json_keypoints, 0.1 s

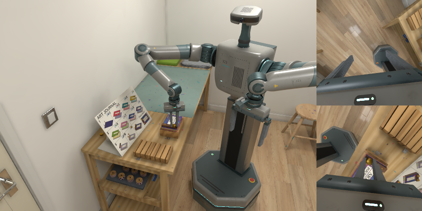R 427 -191 101, 0 0 -100, 81 -58 1, 24. L 473 312 349, 0 0 -100, 0 -100 0, 128. Base. Camera 1237 647 1013, -53 -65 -55, -76 65 -4
{"right": {"points": [426.1, -190.4, 221.2, 408.7, -178.1, 101.1, 444.5, -203.8, 101.4]}, "left": {"points": [472.8, 312.2, 469.1, 472.6, 237.9, 349.3, 472.5, 385.9, 348.9]}, "base": [0.0, 0.0, 0.000]}

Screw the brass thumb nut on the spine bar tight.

{"right": {"points": [426.2, -191.1, 220.6, 421.0, -174.9, 100.5, 433.0, -207.9, 100.7]}, "left": {"points": [473.1, 312.0, 469.0, 472.9, 237.7, 349.2, 472.8, 385.7, 348.9]}, "base": [-0.1, 0.0, 0.000]}
